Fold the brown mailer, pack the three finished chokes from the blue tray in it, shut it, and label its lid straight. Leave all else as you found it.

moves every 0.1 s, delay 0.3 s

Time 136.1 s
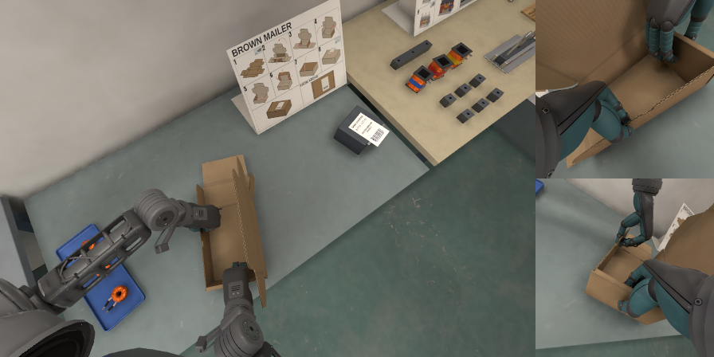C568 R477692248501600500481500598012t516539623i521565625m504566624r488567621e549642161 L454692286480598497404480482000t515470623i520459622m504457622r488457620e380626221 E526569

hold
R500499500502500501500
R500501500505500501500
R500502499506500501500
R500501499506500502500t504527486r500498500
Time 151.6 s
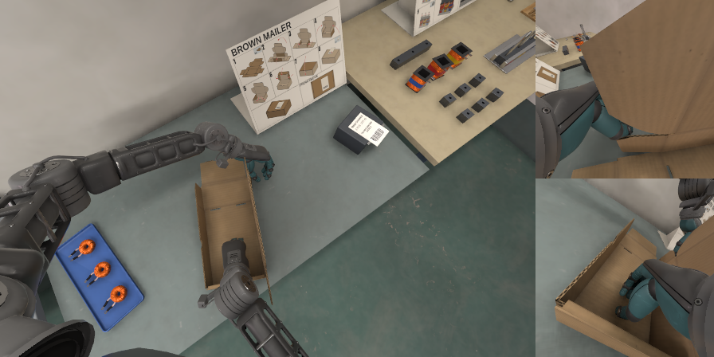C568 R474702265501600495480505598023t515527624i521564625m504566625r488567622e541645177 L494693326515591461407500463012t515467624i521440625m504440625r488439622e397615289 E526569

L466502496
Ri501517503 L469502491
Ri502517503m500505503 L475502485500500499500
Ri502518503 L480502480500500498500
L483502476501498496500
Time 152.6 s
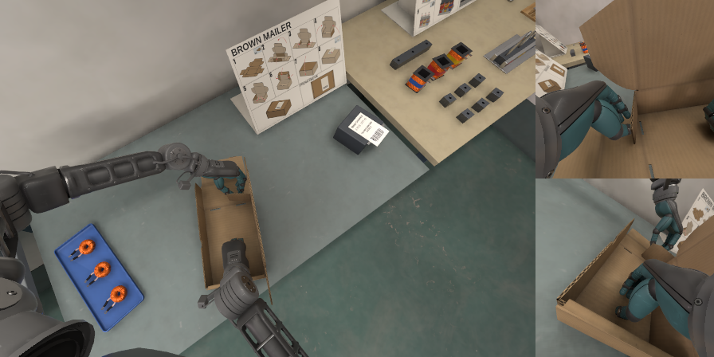C568 R474702265501600495480505598024t515527624i521566625m504567625r488567622e541645177 L473694312527590466410511459011t515466624i521440625m504440625r488439622e375608277 E526569

Ri501519502m500505502 L506503479504495489500
L509504480504495489500
Ri501519502 L511503483504495490500
L512502487503496493500
Ri501519502 L509501493502497496500i500499501
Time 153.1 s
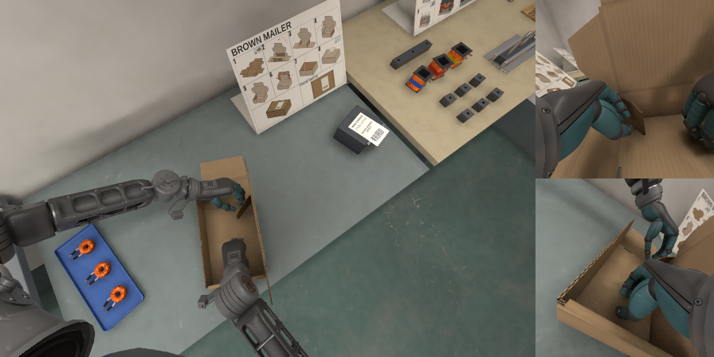C568 R474702265501600495480505598024t515527624i521566625m504567626r488567622e541645177 L477696301549584477419534452012t515467624i521440625m504440625r488439622e372615261 E526569

L504500498501499498500
Ri501519502
Rm500504502
L496499504499501502500
L490497511498503505500
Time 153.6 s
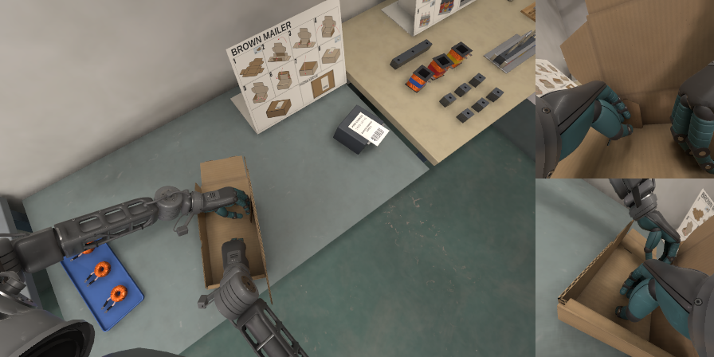C568 R474702265501600495480505598025t515527624i521566625m504568626r488567622e541645177 L480696298554582481423539450012t515467624i521440626m504440625r488439622e374620253 E526569

Rm500503501 L486496520496505509500
L486496524495507513500
Rm501503501 L489498527494507515500i501499500
Ri501520501 L494499529494507516500
L497499524495506513500
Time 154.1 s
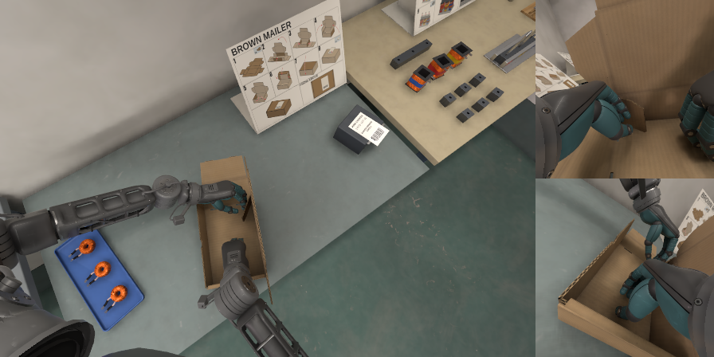C568 R474702265501600495480505598025t515527624i521566625m504568625r488567622e541645177 L475695306540587472414524455012t515467624i521440626m504440625r488439622e372612267 E526569

L498499514498503507500i499500500
Ri501519502m500502502
hold
hold
hold
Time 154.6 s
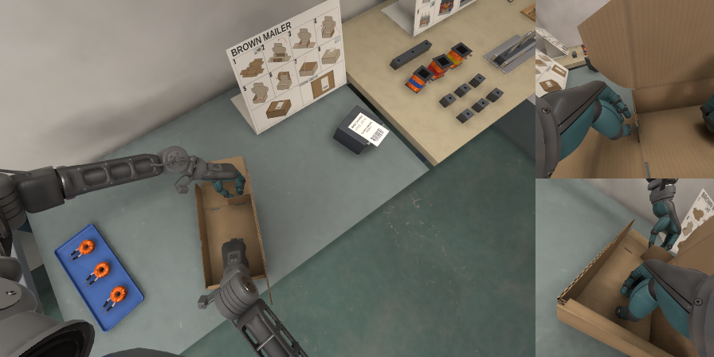C568 R474702265501600495480505598026t515527624i521568625m504568625r488567622e541645177 L473695313525590465409509459012t515467624i521439626m504440625r488439622e376607279 E526569

Ri501517503
Re497497500 Le501501498
R501512498e496494500 L499501500e503500497
Ri501517502m499502501e497490502 Le505498498
Re498488503 Le506496498
Ri501517501e498487504 L500500500e506495498
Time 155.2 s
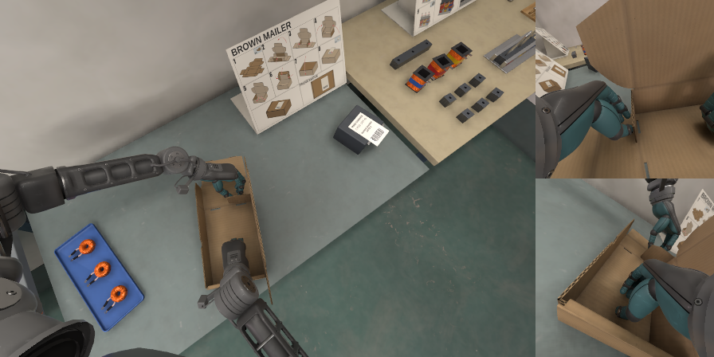C568 R474702265500600495480505598025t515527624i521568626m504567626r488567622e541645177 L473696313525590465409509459012t515467624i521439626m504440625r488439622e377607279 E526569

R501512497m500502500e498489503 L500499500e505496498
Ri502517501e498493503 Le503497499
L499500500
Ri502516502
Rm500501501
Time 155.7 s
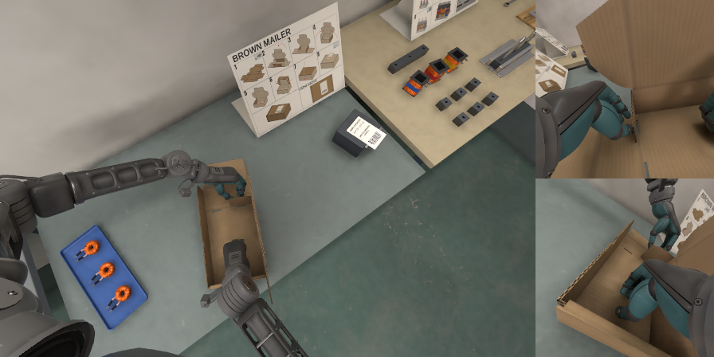C568 R474708265500600495480505598025t515527624i521568625m504567626r488567622e540645178 L474701313525590465409510460012t515467624i521439626m504440625r488439622e379611278 E526569

hold
hold
Le500496504
Le500490511
Ri501515502 Le501486516
Le502486516
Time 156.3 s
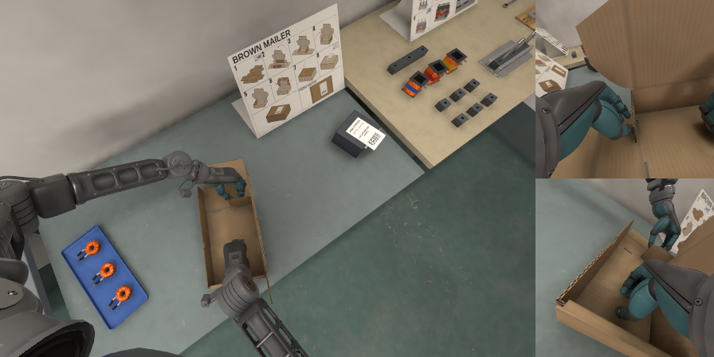C568 R474709265500600495480505598025t515527624i521567625m504567625r488567622e540645178 L474702313525590465409509459012t515467624i521439626m504440625r488439622e379611278 E526569

Le503486515
Ri501515503 Le504487515
Le504488514
Le504489513
Le505489512
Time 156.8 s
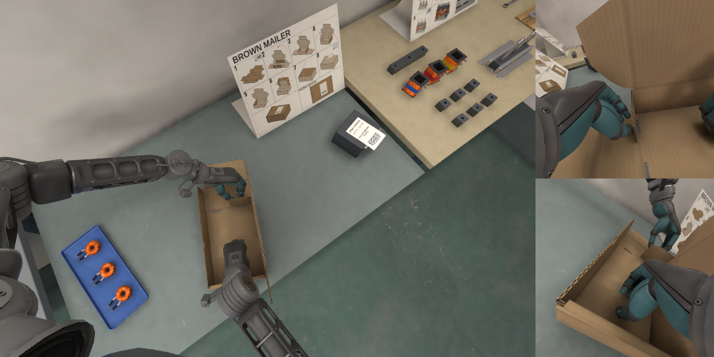C568 R474709265500600495480505598025t515527624i521567625m504567625r488567622e540645178 L473702313525590465409509459012t515467624i521439626m504440625r488439622e381604286 E526569

Le505490511
L500500500e506490511
Ri502516501 Le506491511
Rm500500499 Le506491510
Le506491509
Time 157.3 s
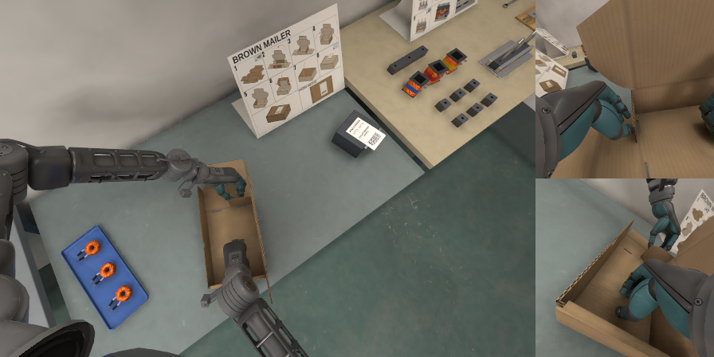C568 R474708265500600495480505598025t515527624i521566626m504568626r488567622e540645178 L473702313525590465409509459012t515467624i521439626m504440625r488439622e383598293 E526569

Le507490510
Ri501516502 Le507492509
Le507492509
Le507492509
Le508492509
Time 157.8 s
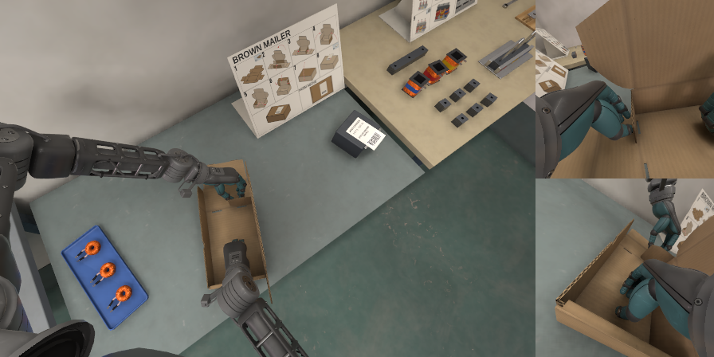C568 R474709265500600495480505598025t515527624i521567625m504567625r488567622e540645178 L473702313525590465409509459012t515467624i521439626m504440625r488439622e386594298 E526569

Le508492508
L495491503t500509500i500491500m500491500r500491500
L488476507
L479466511501498501500
L474465512502493504500
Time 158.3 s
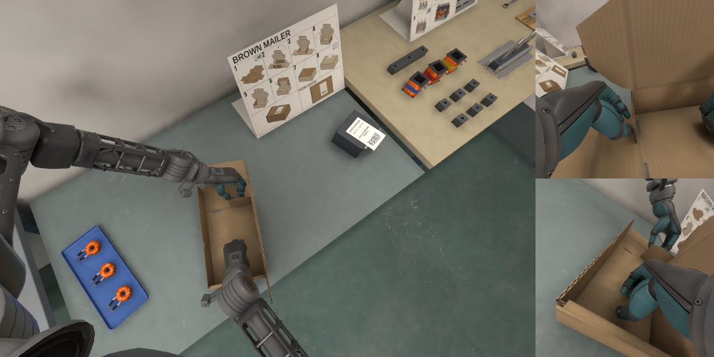C568 R474709265500600495480505598025t515527624i521567625m504567625r488567622e540645178 L472700314525590465409509459021t515471624i521435626m504435625r488435622e389589302 E526569

L471474509503487508500
Ri501515502 L471486506504481511500
Ri501515503 L471495503506477513500
L472498502506476514500e478493480
L472498502506476514500
